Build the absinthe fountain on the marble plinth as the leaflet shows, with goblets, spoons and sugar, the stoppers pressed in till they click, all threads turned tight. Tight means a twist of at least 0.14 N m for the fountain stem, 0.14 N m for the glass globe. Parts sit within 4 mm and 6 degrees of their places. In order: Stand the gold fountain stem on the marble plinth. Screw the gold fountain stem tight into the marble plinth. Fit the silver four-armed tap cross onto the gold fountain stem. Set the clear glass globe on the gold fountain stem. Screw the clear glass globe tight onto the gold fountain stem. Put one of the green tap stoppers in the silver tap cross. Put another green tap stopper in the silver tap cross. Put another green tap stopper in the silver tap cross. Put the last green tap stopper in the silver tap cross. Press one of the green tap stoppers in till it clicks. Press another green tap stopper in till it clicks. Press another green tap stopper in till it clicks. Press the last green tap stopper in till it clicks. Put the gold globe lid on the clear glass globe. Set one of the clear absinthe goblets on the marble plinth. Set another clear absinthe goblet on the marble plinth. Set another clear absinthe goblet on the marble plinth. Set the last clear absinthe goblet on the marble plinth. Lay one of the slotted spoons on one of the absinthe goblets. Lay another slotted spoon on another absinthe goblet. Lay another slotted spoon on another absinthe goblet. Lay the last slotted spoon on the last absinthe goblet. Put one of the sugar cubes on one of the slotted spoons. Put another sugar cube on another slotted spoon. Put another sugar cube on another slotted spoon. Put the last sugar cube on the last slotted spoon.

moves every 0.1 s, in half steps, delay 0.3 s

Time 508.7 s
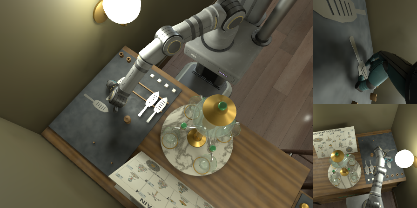C570 R449755368532584544420499560020t513515590i514560592m505537558e508672375

R501496499m500501498
R501490499i501494498
R503484500t500501499
R501474501t500500499i501496499m500500501
R500466500m500499502
R500458500
R500452500i500497499m500500502
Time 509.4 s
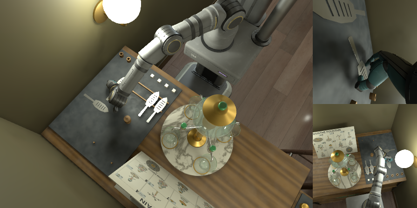C570 R449754368532584544420499560021t514515591i514560592m505538554e508671376

R500458500
R500470500
hold
hold
hold
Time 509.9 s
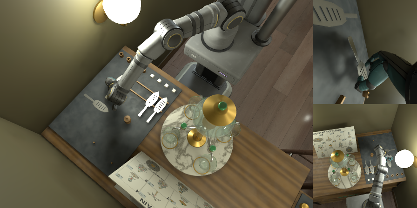C570 R449747368532584544420499560021t514514591i514559592m505537556e507664377

hold
R499476489500494500500
R500450476500488500500
R502416462501480501500
R503394452502474504500
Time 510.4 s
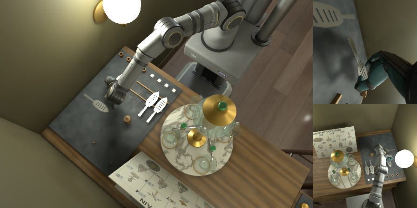C570 R449744368532584544420500560021t514514591i514559592m505537557e507662377

R505380447502470504500
R506372446502466504500
R507370447503464503500
R510368447502462504500
R512368448500462503500
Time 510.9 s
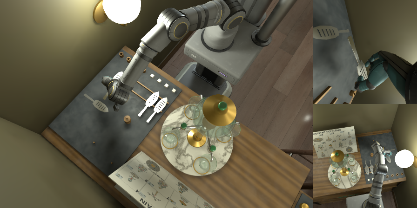C570 R449726360523584549412498547021t514514591i514559592m505537557e510651376

R513366450500460503500
R515366451501458501500
R517368451503454503500
R517372451503452503500
R519378450501452501500
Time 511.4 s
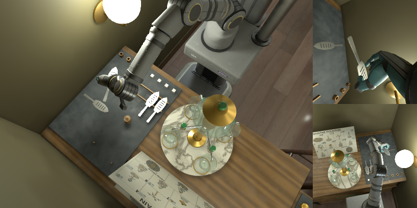C570 R450702351509584553403495524021t514514591i514559592m505537557e518634378

R519386450503452500500
R520396445503452500500
R521410438503452500500
R521424432504456498500
R518446433504462498500
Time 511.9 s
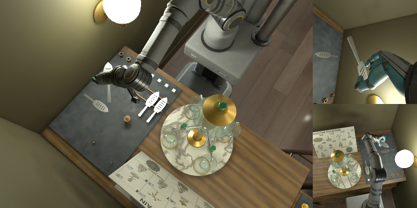C570 R453675339489583554401494488021t514514591i514559592m505537557e527622383

R515468438503470497500
R511486458
R505494477
hold
hold
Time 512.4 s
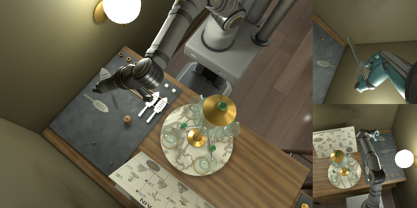C570 R456662326475582551408496462021t514514591i514559592m505537557e531619383

hold
R500500500t499501499
B500503500
B500512500
B500525500
B500537500
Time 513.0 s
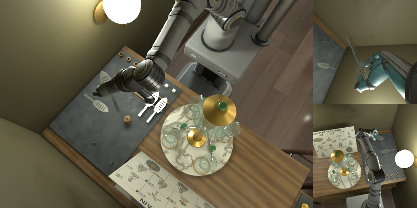C570 R457662324474582551409496460021t514514591i514559592m505537557e531620382

B500547500
B499555500
B499561500
B500564500
B500564500
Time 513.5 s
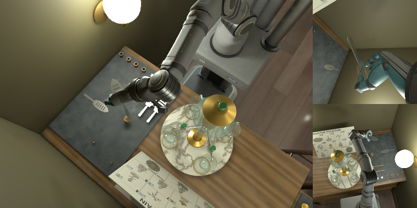C570 R469662316475583550409497460021t513514590i514559592m505537557e543620372

B500561500
B500555500
B500546500
B499535500
B499524500
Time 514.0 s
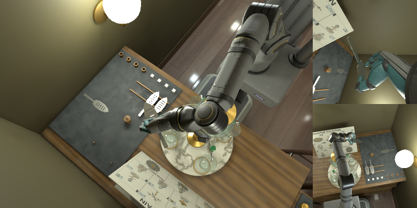C570 R493662297474582551409496460021t513514590i514559592m505537557e570620352

B500511500
hold
hold
hold
hold
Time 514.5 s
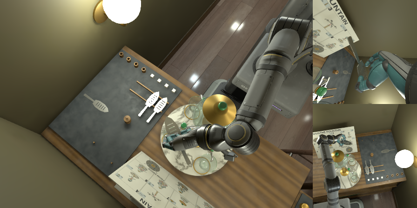C570 R510662285474582551409496460021t513514590i514559592m505537557e583620342

hold
hold
R505506477501496499500
R513516450504492498500
R522536422
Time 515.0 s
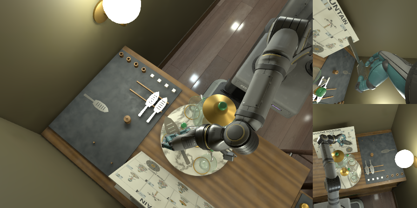C570 R509662285474582551409496460021t513514590i514559592m505537557e583620342

R531558409504496498500
R541580410504502498500
R548594417504508498500
R556604432503516500500
R563610449501520501500
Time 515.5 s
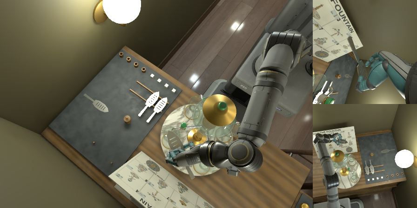C570 R513668273474582551410498457021t513514590i514559592m505537557e582626335

R570614464501522501500
R574614478500524503500
R577614489500524503500
R579612499499524501500
R581608509499524501500
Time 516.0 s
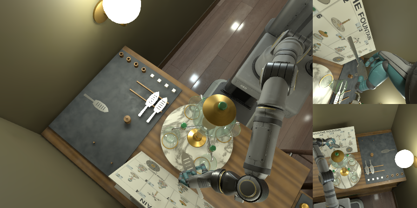C570 R525690261480581556405499467021t513514590i514559592m505537557e583640321

R579602515500524503500i501496499
R567584518500520503500t500502500
R550564516500514503500t500501500i501497499
R532540513
R517520508500504500500
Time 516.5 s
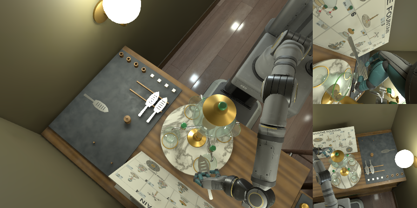C570 R541712261488581558401497484021t513514590i514559592m505537557e586647314

hold
hold
hold
hold
hold
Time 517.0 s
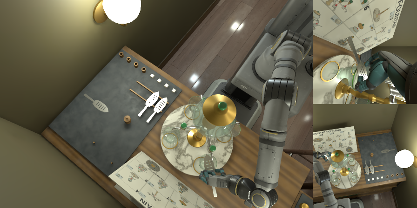C570 R547718263490580559401496488021t513514591i515559592m505537557e587650313

hold
hold
hold
R497500516497502500500
R493502529497504500500
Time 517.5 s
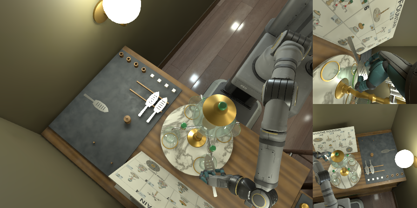C570 R547718263490580559401496489021t513514591i515559592m505537557e587650313

R493508529
R495512520i500498499
R496512510i500499500
R499506504t500499500i500501500
Rt500498500i500502500
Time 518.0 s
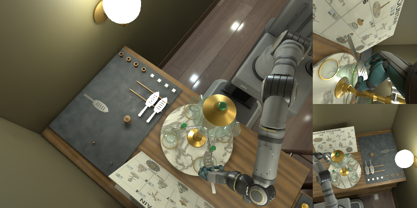C570 R546719266491581558401496490021t513514591i515559592m505537557e586647314

Rt499496500i499507499m500500501
Ri499507500m500499503
Rt500499500i499505500m500499504
Rm500500504
hold
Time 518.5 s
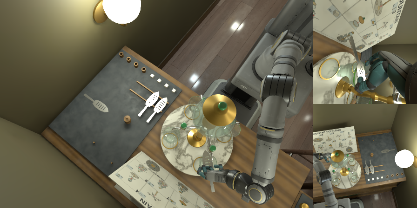C570 R546721267491581558401496490026t513512591i514563592m505537557e585647315

Rt500501500
Rm500500501
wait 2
R502484477
R509470454499496499500
R533468449494484497500
R556474459490470493500t500498500i499503500
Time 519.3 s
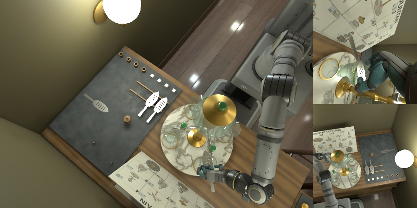C570 R546721267491581558401496490027t513512591i513566592m505537562e585647315

R571484475485460492500
R576490491485454489500t500498500
R577494502485452489500
R575496506485450489500
R573496512485450487500
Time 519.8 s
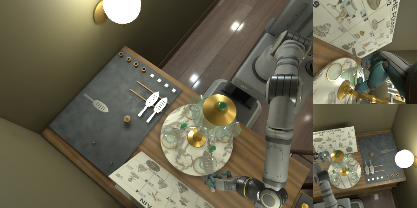C570 R551716259487583554402497481029t513511591i513568592m505537562e589644314

R569496514487450485500
R565498518487452485500
R560498520488452486500
R561498523489452485500
R558496525491452483500
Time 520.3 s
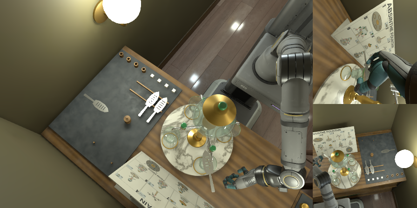C570 R568715259477590537416501446031t513510591i513569592m505537562e590630324

R554496527491452483500
R551498530491450483500
R548498533492450482500
R546498536492450482500
R544498537493452481500
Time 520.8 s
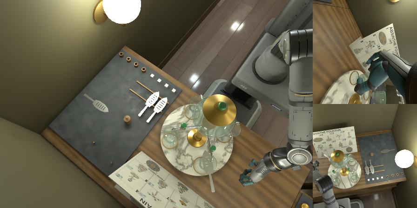C570 R580715263476595522439503421031t513510591i513569592m505537562e592619334

R543498539493452481500
R542498540496452480500
R539498543496452480500
R536498546498450479500
R535498548499450480500
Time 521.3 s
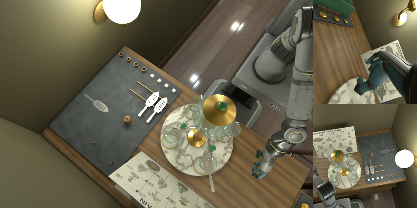C570 R590715269482598509470503405031t513510591i513569592m505537562e597612346

R534500552500450479500e506490535
R534500552502452480500e502494531
R531500555502452480500e503494524
R531500558503450481500
R530500559505450480500
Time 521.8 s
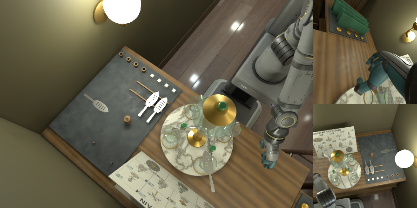C570 R598714277494600503504503400031t513510591i513569592m505537562e602608354

R528500561505450480500
R526500564506452481500
R523500567508452483500
R522502568509450484500
R520502570510450482500
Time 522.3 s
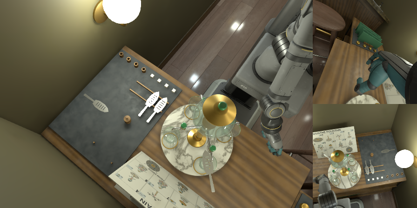C570 R605714289506600504538502408031t513510591i513569592m505537562e602607358

R518504573512450484500
R515504576512450484500
R511506577512452487500
R504508576512454487500
R498510568512460489500
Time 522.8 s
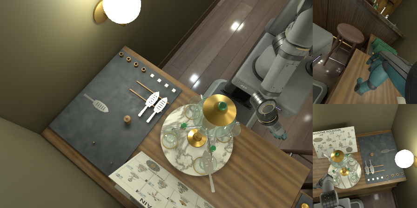C570 R610715303514598513567500426031t513510591i513569592m505537562e600607358

R493512556510468492500
R493508534507478495500
R495504517
hold
hold
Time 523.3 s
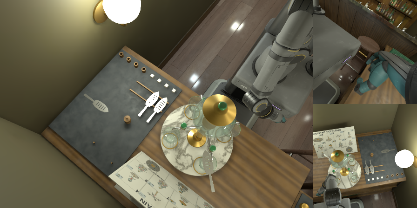C570 R611716318517595525586498449031t513510591i513569592m505537562e595609358

hold
B500499500
B499494500
B498483500
B496470500
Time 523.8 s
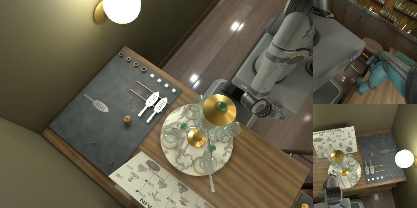C570 R611717320516595528589498454031t513510591i513569592m505537562e593610358

B494459500
B492450500
B492444500
B491439500
B491436500
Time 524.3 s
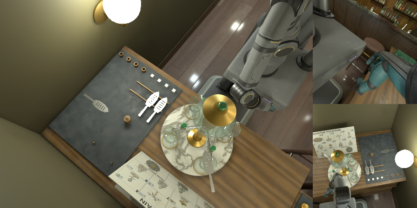C570 R601717330516595528589498454031t513510591i513569592m505537562e585610366

B491437500
B491440500
B492445500
B493453500
B495463500
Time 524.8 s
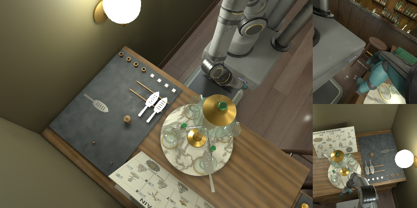C570 R577717354516595528589498454031t513510591i513569592m505537562e562610390

B496474500
B498486500
hold
hold
hold
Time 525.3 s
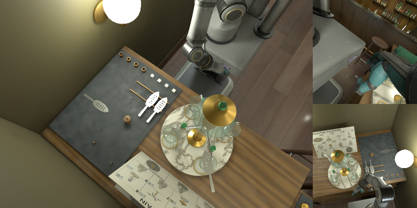C570 R562717370517595528589498454031t513510591i513569592m505537562e545610407

hold
hold
R482508511503492497500
R461520519506486497500
R428534511508486497500
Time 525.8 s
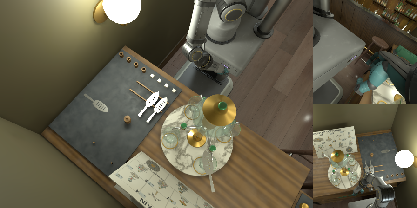C570 R562717369516595528589498454031t513510591i513569592m505537562e545610407

R402542492507492498500
R384546470507502498500
R377546454506508500500
R377544439504512501500
R379542431504514501500
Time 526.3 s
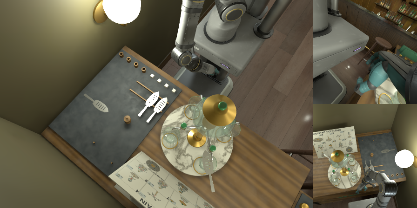C570 R551722370517593532591498459031t513510591i513569592m505537562e535615406

R380540427504516501500
R380538424504516501500
R383536421504518501500
R384534419503518500500
R386532418503516500500
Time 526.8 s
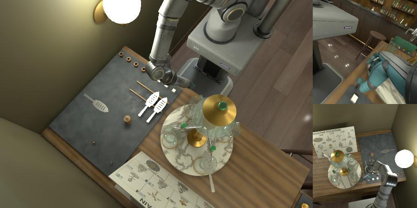C570 R529730360520592534588499453031t513510591i513569592m505537562e520630399

R391530420503516500500
R407524432503512500500
R431518448500510500500
R457510467500506500500
R476504481
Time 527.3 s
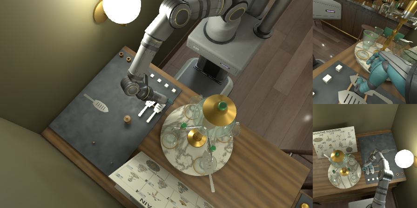C570 R504738343525591534582500442031t513510591i513569592m505537562e512651389

hold
R497500497
hold
hold
hold
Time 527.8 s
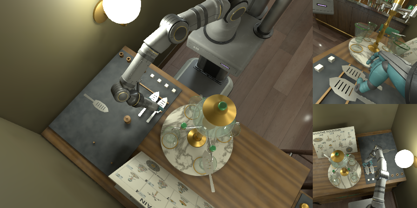C570 R496740337526590534580500440031t513510591i513569592m505537562e512665384

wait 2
R507516501
R513532501
R517542502
R516542503
R512540505
R509536505
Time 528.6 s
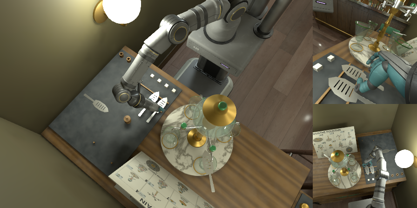C570 R497742337526590534580500440031t513510591i513569592m505537562e512666384

R506534505
R504530504
R502522504
hold
hold
